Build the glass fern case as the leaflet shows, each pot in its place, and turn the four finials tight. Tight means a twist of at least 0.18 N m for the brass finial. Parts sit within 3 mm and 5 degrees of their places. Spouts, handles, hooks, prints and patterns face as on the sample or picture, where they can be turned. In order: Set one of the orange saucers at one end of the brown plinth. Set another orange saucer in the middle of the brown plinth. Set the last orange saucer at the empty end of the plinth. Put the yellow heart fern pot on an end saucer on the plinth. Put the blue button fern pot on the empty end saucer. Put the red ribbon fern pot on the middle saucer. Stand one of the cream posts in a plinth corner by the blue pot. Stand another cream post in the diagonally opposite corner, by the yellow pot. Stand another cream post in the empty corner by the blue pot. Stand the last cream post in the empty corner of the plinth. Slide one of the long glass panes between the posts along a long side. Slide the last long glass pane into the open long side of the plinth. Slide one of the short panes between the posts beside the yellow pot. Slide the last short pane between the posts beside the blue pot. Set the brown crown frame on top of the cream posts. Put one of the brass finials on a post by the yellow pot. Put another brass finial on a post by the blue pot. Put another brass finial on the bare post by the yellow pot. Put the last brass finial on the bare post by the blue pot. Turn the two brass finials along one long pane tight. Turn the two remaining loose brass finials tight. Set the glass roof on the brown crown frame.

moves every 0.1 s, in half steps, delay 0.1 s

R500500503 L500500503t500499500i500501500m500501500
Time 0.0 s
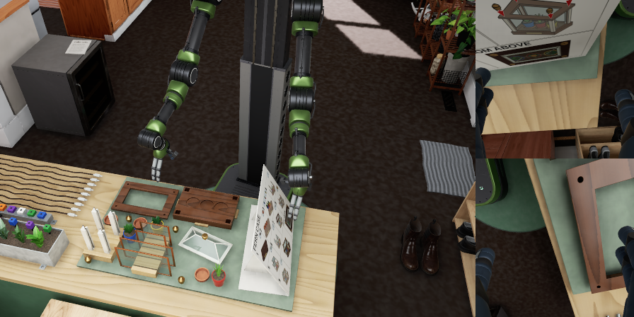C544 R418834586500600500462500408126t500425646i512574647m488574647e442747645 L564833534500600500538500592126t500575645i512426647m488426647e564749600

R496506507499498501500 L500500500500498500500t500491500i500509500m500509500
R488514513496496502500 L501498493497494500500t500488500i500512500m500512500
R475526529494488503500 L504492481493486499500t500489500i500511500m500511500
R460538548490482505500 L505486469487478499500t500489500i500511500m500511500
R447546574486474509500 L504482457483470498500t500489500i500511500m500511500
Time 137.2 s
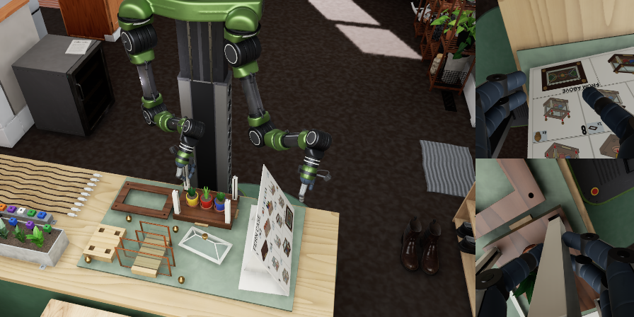C544 R445831570499600499557501582009t500486645i512516646m488510645e403806648 L569811529500600500457500410059t500539645i512462647m488462647e528798604

R497506503
R496508504
R496508502
R496508502
R497508503
R497512503
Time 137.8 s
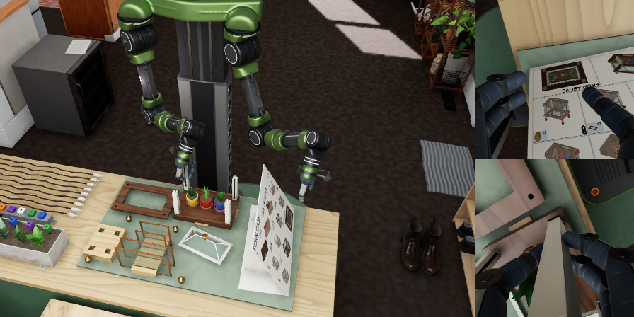C544 R444832570499600499557501582009t500486645i512516646m488510645e403806648 L569811529500600500457500410059t500539645i512462647m488462647e528798604

R500516503
R500522503
R500528503
R499534504
R497540503
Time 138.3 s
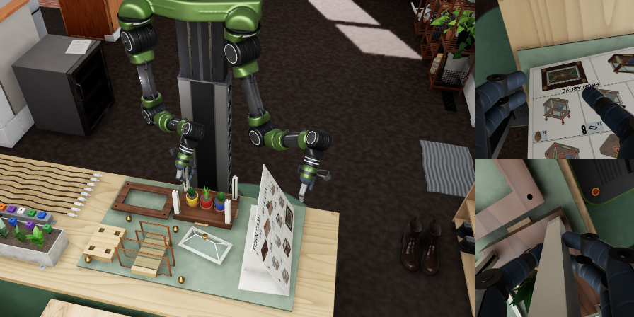C544 R444834570499600499557501582009t500486645i512516646m488510645e402806649 L569811530500600500457500410059t500539645i512462647m488462647e528798604

R497544503t500509497m500496499
R497544503
R497538503
R497530503
R497524503
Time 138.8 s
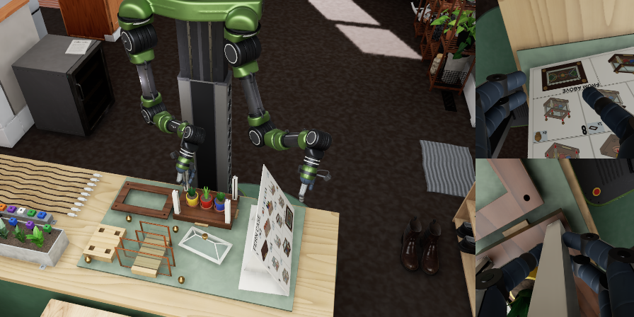C544 R445840570499600499557501582008t500486645i512516646m488507644e401806650 L569811530500600500457500410059t500539645i512462647m488462647e528798604

Rt500510495i500490497m500499499
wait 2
Rt500505499i500494499
Rt500500501i500499500m500500501
Rt500498500i500501499m500501500
Rt500497500i500502499m500503500
Rt500496500i500503499m500504500
Rt500492500i500507500m500511501
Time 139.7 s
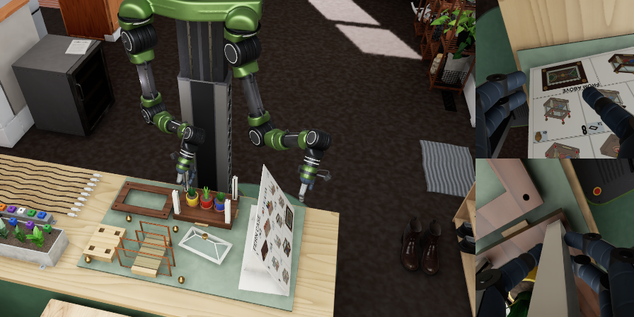C544 R445840570500600498557502582012t500485645i512518646m488508644e401806650 L569811530500600500457500410059t500539645i512462647m488462647e528798604

Rt500493500i500507500m500512502
Ri500503500m500510502
Rt500497500m500506501
hold
Rm500502500
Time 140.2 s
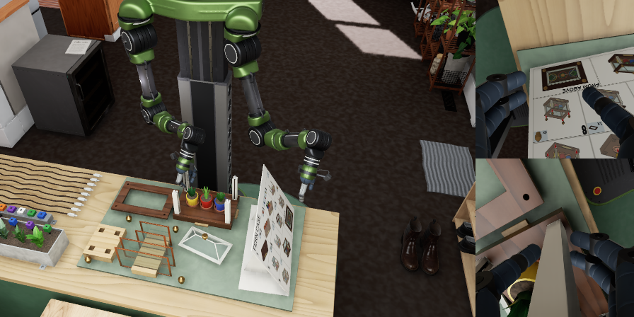C544 R445840570500600498557502582030t500476645i512524646m488522646e401806650 L569811530500600500457500410059t500539645i512462647m488462647e528798604

hold
R495518506m500501501
hold
hold
R495518506
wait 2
R496514504t500491501i500508501m500509500
R497506506
R497490506t500493500i500507500
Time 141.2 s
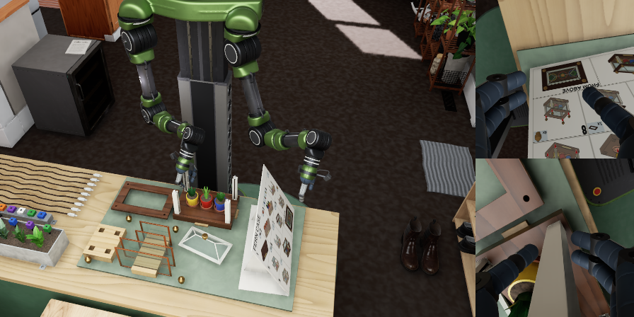C544 R444840570499600499557501582043t500469646i512529647m488529647e401806650 L569811530500600500457500410059t500539645i512462647m488462647e528798604

R496470504
R497444503
R497422503
R497410503500498500500
R497406500501496499500t500504500i500496500m500495499
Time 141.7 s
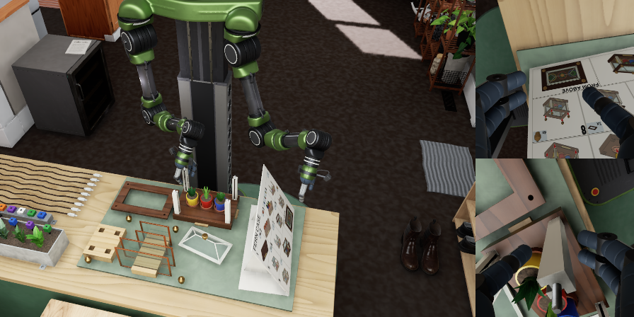C544 R444829570499600499557501582048t500467645i512532646m488532647e403806648 L569811529500600500457500410059t500539645i512462647m488462647e528798604

R490408488501492496500t500512500i500488500m500487499
R479418472504488493500m500488500
R463438446505482489500t500512500i500488500m500488500
R449462422505476486500t500501500i500499500m500499500
R439488399504472481500t500505499i500496499m500496499
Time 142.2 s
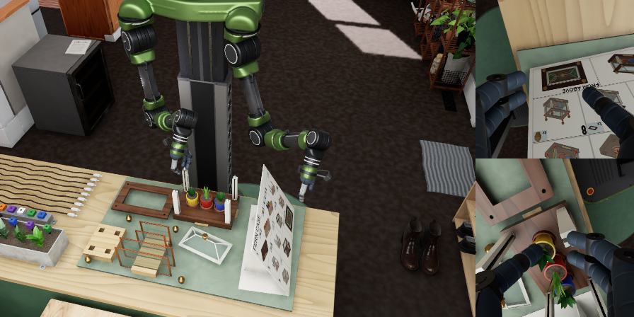C544 R441814565504600501550497586022t500480645i512520647m488519647e406805642 L569811529500600500457500410059t500539645i512462647m488462647e528798604

R433508382502470480500t500510497i500492498m500493498
R431524372502468480500t500503500i500497500m500497500
R434532369501470482500t500501501i500497501m500497501
R441534376501472482500t500501500i500499500m500499500
R449532391499476483500t500500501i500499501m500499501
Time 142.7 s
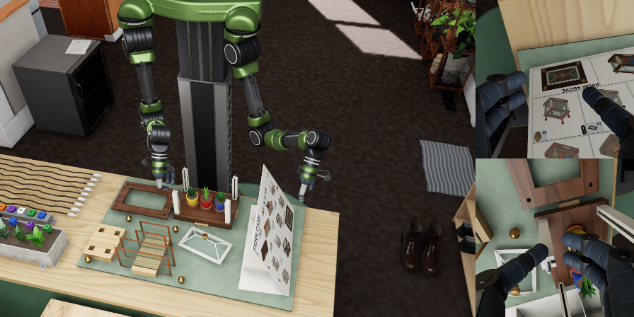C544 R427817538517598507528488595013t500485645i512515646m488515646e404801625 L569811529500600500457500410059t500539645i512462647m488462647e528798604

R461526416498482487500t500503499i500498499m500498499
R473518441498488490500t500498500i500501500m500501500
R486512468t500499500i500499500m500501500
Rt500498501i500500501m500501501
R497504497499498499500
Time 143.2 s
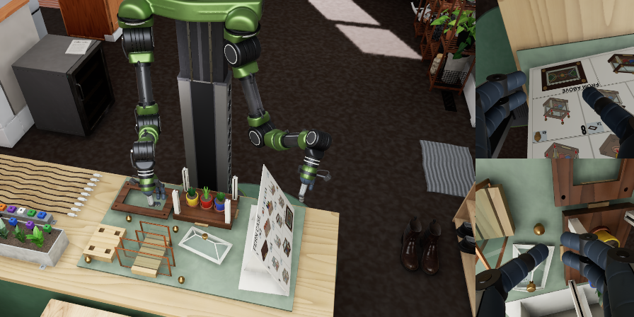C544 R422820526523597509519486597013t500485645i512515646m488515646e401798618 L569811529500600500457500410059t500539645i512462647m488462647e528798604

hold
hold
hold
B502504500
B509514500
